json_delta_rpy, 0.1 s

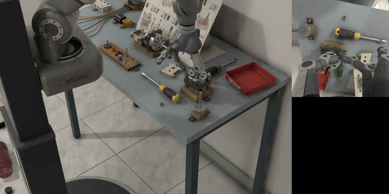R 504 -8 102, 0 0 -100, -27 96 0, 4, tips 0 -16 158, 30 113 166, 0 11 161, -30 111 167. Camera -217 -1133 1046, 34 70 -62, 88 -47 -4

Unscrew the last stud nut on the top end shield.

{"arm": {"position": {"x": 0.5, "y": -0.1, "z": 0.2}, "rotation": {"roll": 0.0, "pitch": 0.0, "yaw": -11.0}, "grip": 0.05}}
